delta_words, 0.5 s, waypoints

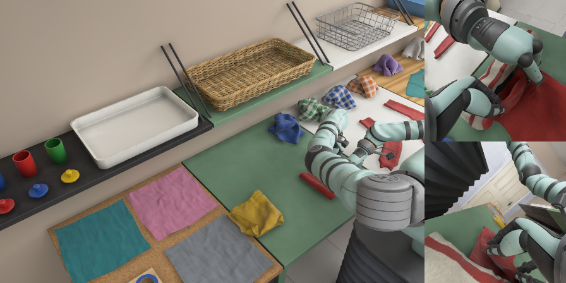R 450 993 949, -34 91 -24, -74 -42 -53, 0, tips 11 33 106, 17 43 106, 4 44 106. L 400 991 1020, -40 87 -29, -71 -50 -50, 0, tips 12 -31 105, 17 -43 106, 4 -42 105. Base. Camera 1028, -3 65 76, 100 4 0

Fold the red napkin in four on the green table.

R left 1 down 1 near 1t505524490i499486494m500493496 L left 1 down 1 near 1t503477490i500514494m500506497 B500500500
